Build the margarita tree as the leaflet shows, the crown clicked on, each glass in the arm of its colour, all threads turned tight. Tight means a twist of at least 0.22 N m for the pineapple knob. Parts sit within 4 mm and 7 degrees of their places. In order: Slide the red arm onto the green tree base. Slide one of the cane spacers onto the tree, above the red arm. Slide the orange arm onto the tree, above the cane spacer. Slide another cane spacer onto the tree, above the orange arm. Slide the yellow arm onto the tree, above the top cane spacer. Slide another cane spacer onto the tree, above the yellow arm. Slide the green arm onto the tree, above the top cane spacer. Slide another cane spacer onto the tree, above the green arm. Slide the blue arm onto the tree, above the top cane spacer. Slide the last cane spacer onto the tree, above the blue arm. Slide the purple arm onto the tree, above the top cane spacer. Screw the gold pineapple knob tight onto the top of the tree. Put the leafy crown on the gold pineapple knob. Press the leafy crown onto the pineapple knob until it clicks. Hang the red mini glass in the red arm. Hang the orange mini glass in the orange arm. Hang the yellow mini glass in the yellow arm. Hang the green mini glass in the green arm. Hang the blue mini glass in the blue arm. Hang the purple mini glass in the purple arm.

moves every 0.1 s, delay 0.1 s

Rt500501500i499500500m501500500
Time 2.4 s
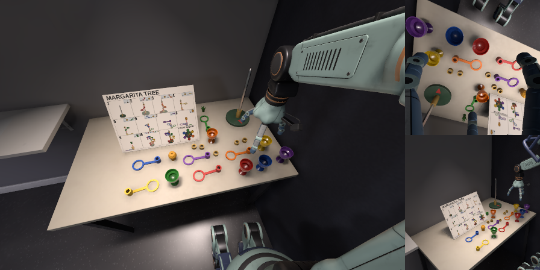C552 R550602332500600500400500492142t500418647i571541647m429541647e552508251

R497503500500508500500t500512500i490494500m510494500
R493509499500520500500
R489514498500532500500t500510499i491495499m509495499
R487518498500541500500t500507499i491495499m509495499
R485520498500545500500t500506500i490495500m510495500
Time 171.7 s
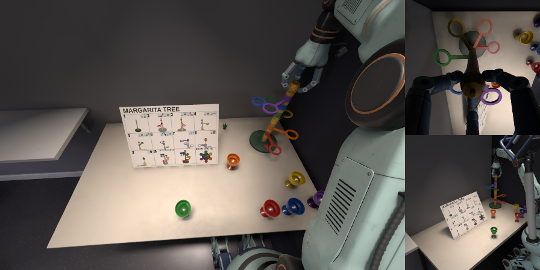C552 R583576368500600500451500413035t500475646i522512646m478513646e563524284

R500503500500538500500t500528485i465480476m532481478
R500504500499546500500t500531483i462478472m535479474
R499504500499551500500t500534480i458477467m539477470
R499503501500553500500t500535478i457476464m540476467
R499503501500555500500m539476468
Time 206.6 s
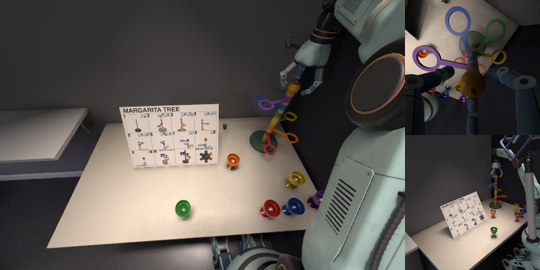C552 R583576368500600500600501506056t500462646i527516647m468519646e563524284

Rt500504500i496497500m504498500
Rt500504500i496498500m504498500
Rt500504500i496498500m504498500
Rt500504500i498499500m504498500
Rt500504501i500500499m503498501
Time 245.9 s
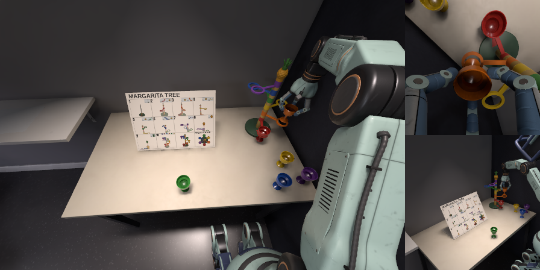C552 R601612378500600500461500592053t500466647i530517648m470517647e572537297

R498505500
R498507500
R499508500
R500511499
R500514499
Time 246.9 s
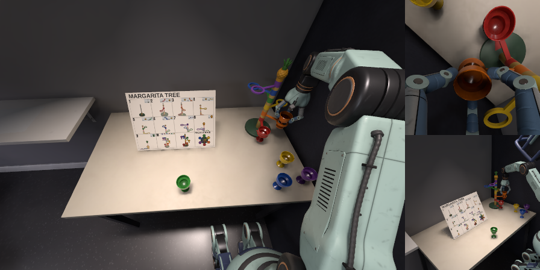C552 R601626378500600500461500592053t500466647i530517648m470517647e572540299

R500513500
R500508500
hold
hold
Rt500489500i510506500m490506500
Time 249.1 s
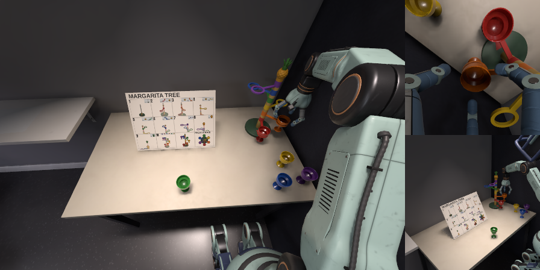C552 R600622372500600500481500598078t500453647i541524647m459523646e571534294

R493500452500539500500
R490508448500538500500
R488515447499537500500
R488518448499535500500
R488519452499531500500
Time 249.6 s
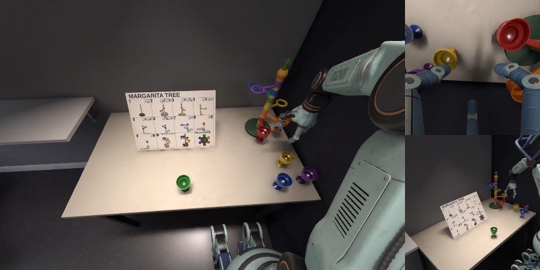C552 R595628342500600500554500584078t500453647i541524647m459523646e565519277

R489518457499526500500
R492514468499518500500
R495509479500510500500
R497504490
hold
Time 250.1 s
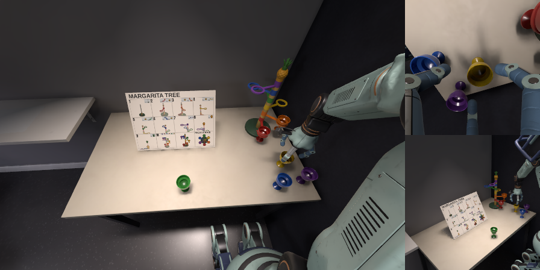C552 R592633330500600500572500569078t500453647i541524647m459523646e562515270

hold
hold
hold
hold
R500496500e501497501
R500490500e501491500
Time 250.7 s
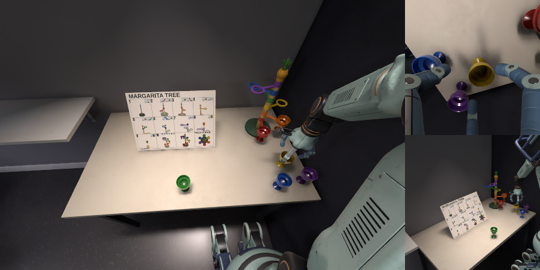C552 R592633330500600500572500569078t500453647i541524647m459523646e562515270

R500483501500501500500e501484500
R500478501e501480499
R500474500e500478497
R500475500e500478497
R500478500e500479499
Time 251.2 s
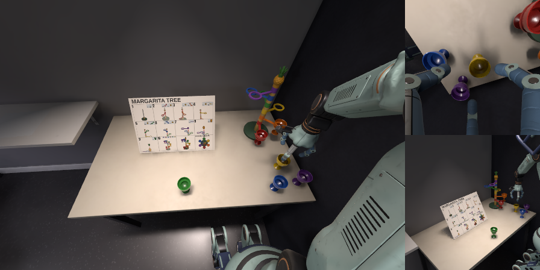C552 R592631331500600500573500569078t500453647i541524647m459523646e562514270

R500479501e501479500
R500480501e501479501
R500478501e501478500
R500479500e501478501
R500479500e501477501
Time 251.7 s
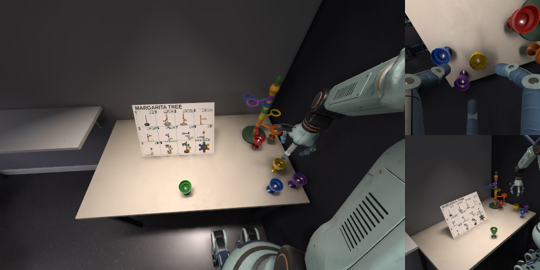C552 R592630332500600500573500569078t500453647i541524647m459523646e562515270

R500480501e502477502
R500480501e502476502
R500483500e503476504
R500491498e504480507
R500498498
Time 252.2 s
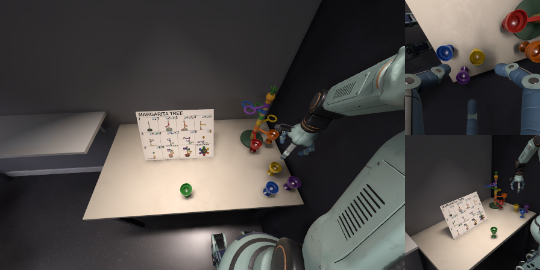C552 R592633333500600500573500569078t500453647i541524647m459523646e563514273

R500501498
hold
hold
hold
B502499500
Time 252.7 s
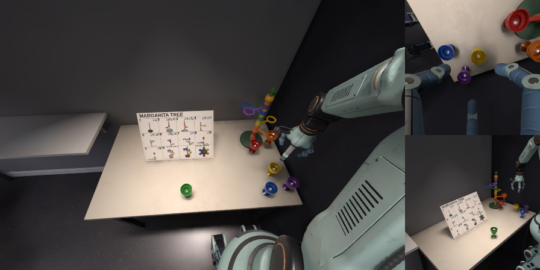C552 R592634332500600500573500569078t500453647i541524647m459523646e564514273

B509495500
B522489499
B533483498
B536482498
B529485498
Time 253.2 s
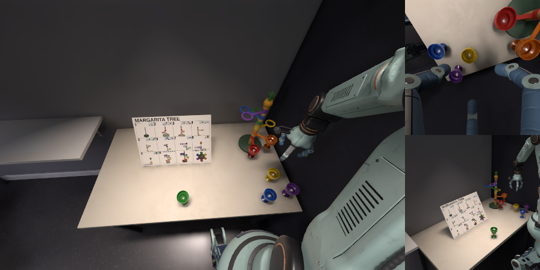C552 R592634332500600500573500569078t500453647i541524647m459523646e563514272

B515492499
hold
hold
hold
hold
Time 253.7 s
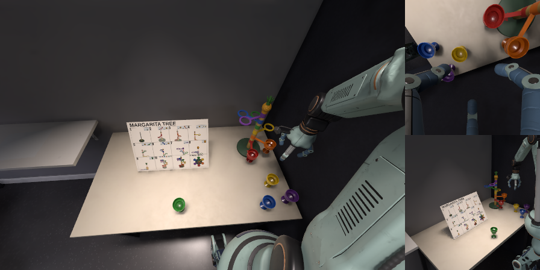C552 R592633332500600500573500569078t500453647i541524647m459523646e564514274

hold
hold
hold
R500507497500502500500
R499515495500503500500
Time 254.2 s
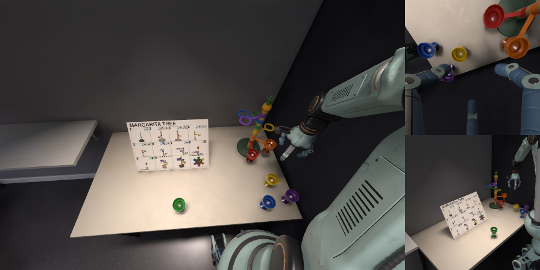C552 R592636331500600500574500567078t500453647i541524647m459523646e564514274

R498526492500506500500
R498535488500508500500
R498542485500511500500
R497546483500512500500
R497545484501512500500
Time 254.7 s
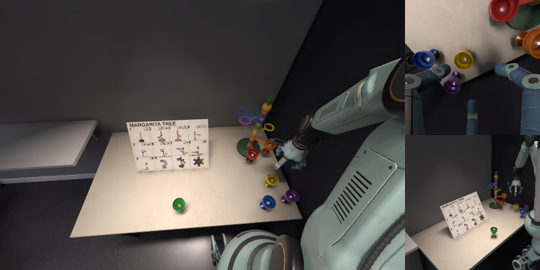C552 R591654325500600499584500555078t500453647i541524647m459523646e568519283

R498539486501510500500
R498529490500507500500
R498519493500504500500
R499509497
hold
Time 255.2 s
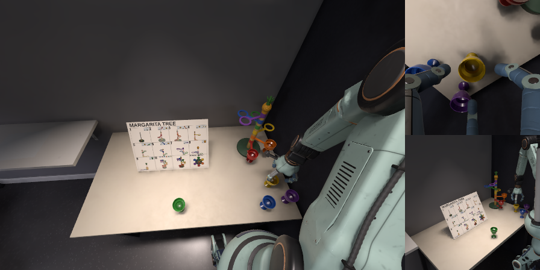C552 R590669320500600500589500545078t500453647i541524647m459523646e573526291

hold
R500507500
R500515500
R500520500
R500520501
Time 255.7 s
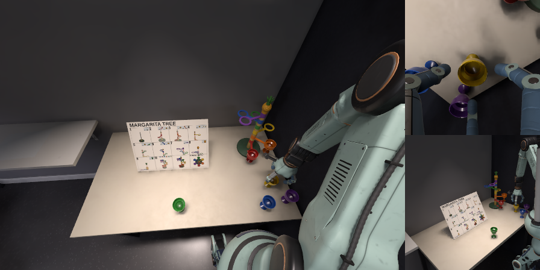C552 R590675320500600500589500545078t500453647i541524647m459523646e575529295

R500520500
R500517500
R500510500
R500503500
hold
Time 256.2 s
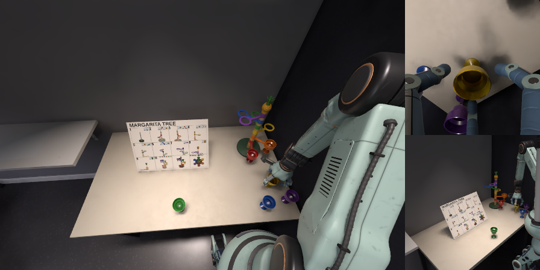C552 R590681320500600500589500545078t500453647i541524647m459523646e577535300

hold
Rt500513500i488493500m512494500
hold
Rm509495500
hold
Rm503498500
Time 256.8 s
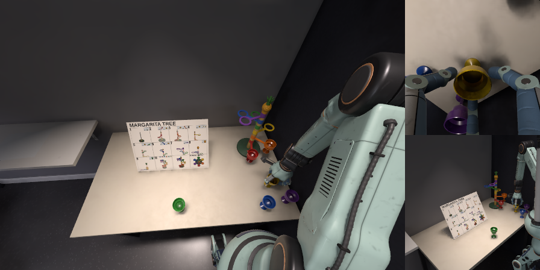C552 R590681320500600500589500545055t500465647i531518647m469518647e577535300

Rt500503500i496498499m504497500
Rt500504500i495498499m505496500
Rt500505499i494497498m506495499
Ri493497498m507495498
Rt500505498i493496498m508495497
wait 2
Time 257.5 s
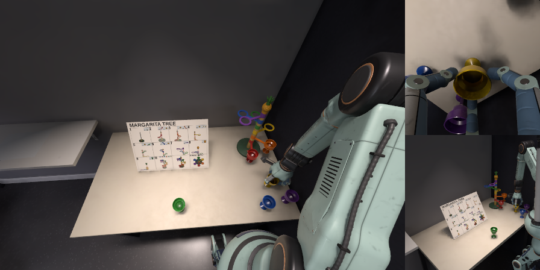C552 R590681320500600500589500545053t500466647i530517647m470517647e577535300

R500490500
R500479501500501500500
R502467506500502500500
R505458513500504500500
R509453524500507500500
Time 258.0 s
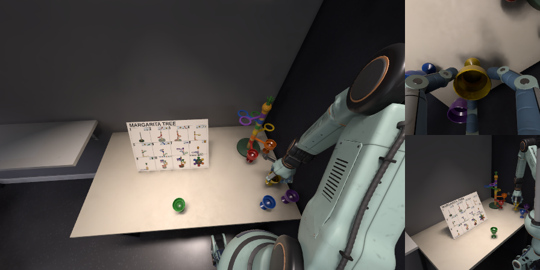C552 R591670322500600500590500543053t500465647i530517647m470517647e573526291

R512453534500510500500
R514454541500512500500
R514458543500513500500
R513462546500514500500
R512466549500514501500
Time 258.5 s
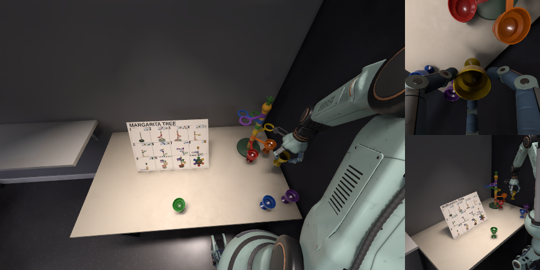C552 R597644344500600500598500521053t500465647i530517647m470517647e570522287

R508472552500514500500
R504480553500514500500
R501487553500512500500
R500492553501510500500
R497498552501508500500
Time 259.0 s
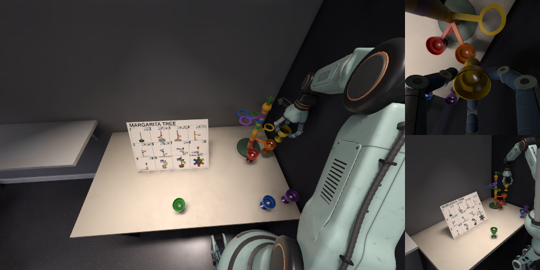C552 R599633370500600499600500499053t500465647i530517647m470517647e572533300

R495503547501506500500
R493506536501504500500
R493506525
R495503512501501500500
hold
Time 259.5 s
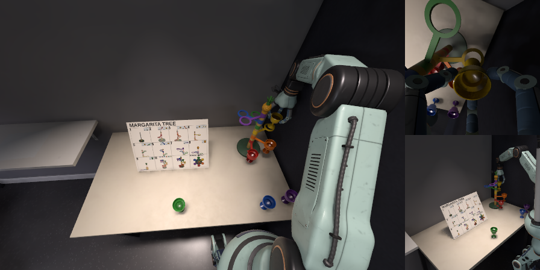C552 R596635389499600499600501490053t500465647i530517647m470517647e572545311

hold
R501500500
hold
R501503500
R501506500500499499500
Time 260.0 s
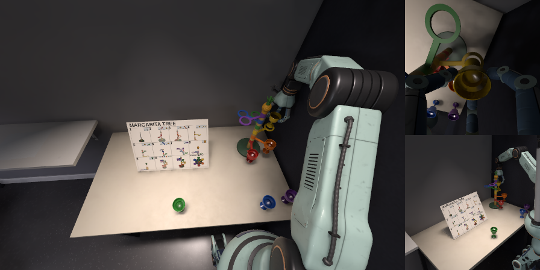C552 R596636390499600500599501490053t500465647i530517647m470517647e572545311

R501509500
R500512500
R500517500
R500522500
R500524499
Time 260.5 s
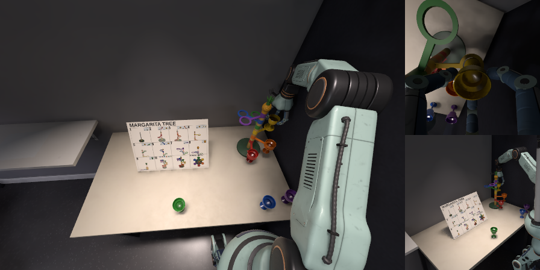C552 R596644390500600500600500491053t500465647i530517647m470517647e573548313

R500524499
R500521499
R501516500
R501510499
hold
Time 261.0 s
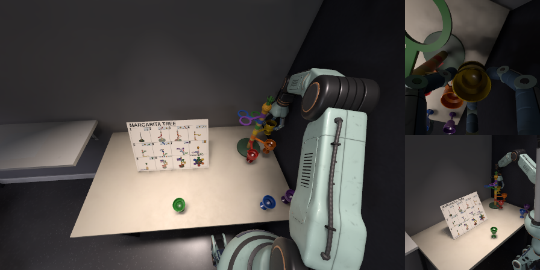C552 R596653390500600500600500491052t500464647i530516646m472515646e574552315

Rt500504500i498501500m496503502
Rt500506500i497502500m493506502
Rt500491500i508506500m488508500
Rt500481498i517509499m488507499
Rt500476497i518508499m492504499
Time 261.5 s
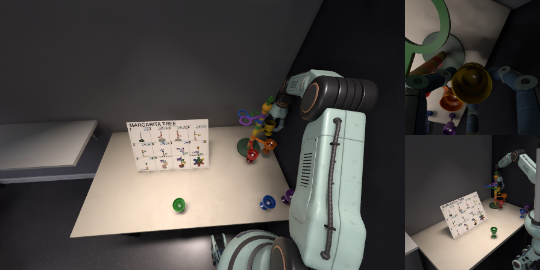C552 R596653389500600500600500491071t500455647i537522647m463522647e573552315

R500500500t500492499i507503500
Rt500504501i498499500
Rt500509501i495498500
Rt500506501i496498500
Rt500503500
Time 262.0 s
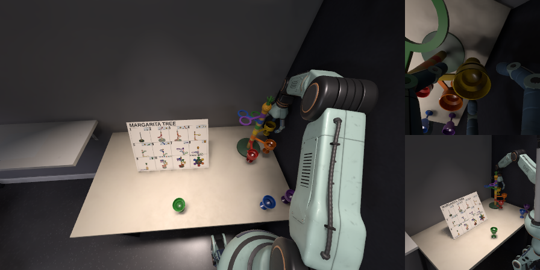C552 R596653389500600500600500491081t500451646i543524646m459524646e573552315

Rt500502500
Ri499500500
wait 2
R500491500
R500483499
R502481493
